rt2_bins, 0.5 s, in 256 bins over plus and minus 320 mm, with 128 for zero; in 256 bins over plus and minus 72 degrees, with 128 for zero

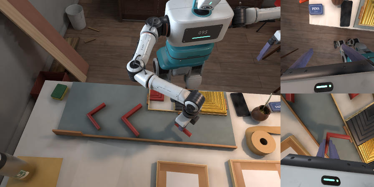R 557 -186 84, 1 0 -100, -58 82 0, 15. L 291 365 212, 0 0 -100, 0 -100 0, 128. Base. Camera 871 -448 975, -52 8 -85, 16 99 -1

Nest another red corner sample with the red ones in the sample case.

0 99 124 134 128 128 209 234 128 128 128 128 128 128 0 128 128 128
